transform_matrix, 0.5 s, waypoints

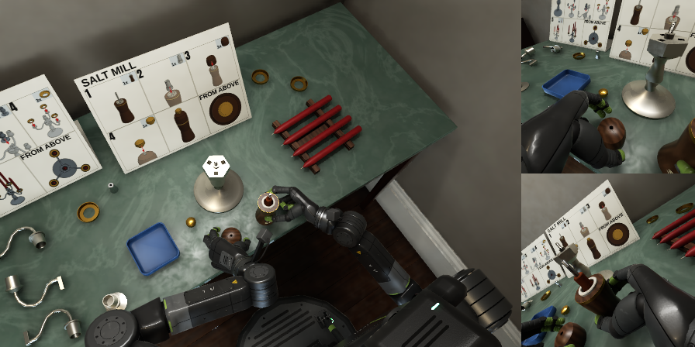R 436 -54 61, 32 88 -34, 94 -34 0, 38, tips 15 20 124, 23 72 125, 5 73 125, -10 43 56, -22 42 51. L 419 67 42, 41 -40 -82, -70 -72 0, 65, tips 15 -6 124, 23 -86 126, 6 -87 126, -10 -41 59, -22 -40 53. Base. Camera 170 187 1055, 33 -25 -91, -50 -86 6
right matrix: 0.115 0.940 0.323 0.436 0.319 -0.342 0.884 -0.054 0.941 0.001 -0.339 0.061; gripper: 0.038; thumb: 0.015 0.020 0.124; index: 0.023 0.072 0.125; middle: 0.005 0.073 0.125; ring: -0.010 0.043 0.056; little: -0.022 0.042 0.051
left matrix: 0.588 -0.697 0.409 0.419 -0.570 -0.717 -0.401 0.067 0.573 0.002 -0.820 0.042; gripper: 0.065; thumb: 0.015 -0.006 0.124; index: 0.023 -0.086 0.126; middle: 0.006 -0.087 0.126; ring: -0.010 -0.041 0.059; little: -0.022 -0.040 0.053
base: 0.000 0.000 0.000

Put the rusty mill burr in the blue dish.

right matrix: 0.116 0.939 0.323 0.436 0.317 -0.343 0.884 -0.054 0.941 0.000 -0.337 0.062; gripper: 0.023; thumb: 0.018 0.055 0.112; index: 0.021 0.053 0.119; middle: 0.005 0.057 0.120; ring: -0.011 0.042 0.056
left matrix: 0.515 -0.780 0.356 0.419 -0.640 -0.626 -0.446 0.047 0.570 0.002 -0.822 0.134; gripper: 0.066; index: 0.023 -0.088 0.125; middle: 0.006 -0.088 0.126; ring: -0.010 -0.040 0.064; little: -0.022 -0.039 0.058
